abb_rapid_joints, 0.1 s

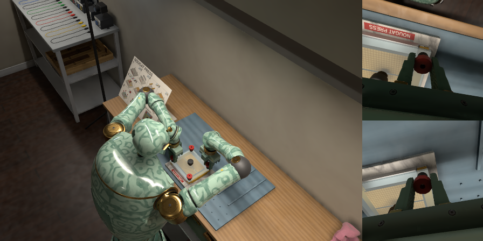R joints 120 14 -118 101 129 -76 100, 448 -37 954, 0 0 -100, 0 -100 0, 28. L joints 101 35 -96 136 120 -103 -46, 323 109 953, 0 0 -100, -1 100 0, 27. Torso joints 297. Base. Camera -317 -775 2354, 43 55 -71, 80 -59 2
T_ROB_R: MoveAbsJ [120.4,13.7,-118.2,101.5,129.5,-76.4,99.7], vmax, fine, tool0;
T_ROB_R: g_MoveTo 28.3;
T_ROB_L: MoveAbsJ [101.1,35.0,-95.7,136.0,120.0,-103.2,-46.4], vmax, fine, tool0;
T_ROB_L: g_MoveTo 27.0;
Set_torso [297.3];
Set_base [0.0,0.0,0.0];

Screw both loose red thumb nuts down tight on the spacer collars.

T_ROB_R: MoveAbsJ [120.6,13.4,-118.4,101.4,129.4,-76.5,100.0], vmax, fine, tool0;
T_ROB_R: g_MoveTo 17.7;
T_ROB_L: MoveAbsJ [101.3,35.0,-95.7,136.2,120.2,-103.2,-46.2], vmax, fine, tool0;
T_ROB_L: g_MoveTo 17.8;
Set_base [0.0,0.1,0.0];
